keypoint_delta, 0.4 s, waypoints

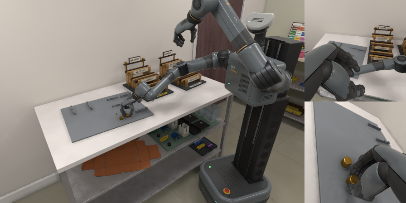R -182 702 1109, -4 100 1, -99 -4 17, 17, tips 17 30 123, 25 64 124, 6 63 124, -13 40 62. L 162 206 981, 30 85 44, 90 -10 -41, 29, tips 17 -24 123, 26 -70 125, 6 -70 124, -15 -70 121. Base. Camera 728, -1 48 88, 100 3 0

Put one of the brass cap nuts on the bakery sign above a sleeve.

R500494501486500503516501498t500508498i500495499m500497498r500501495 L500500500496501502504500498t500500500i500501500r500500500 B500500500
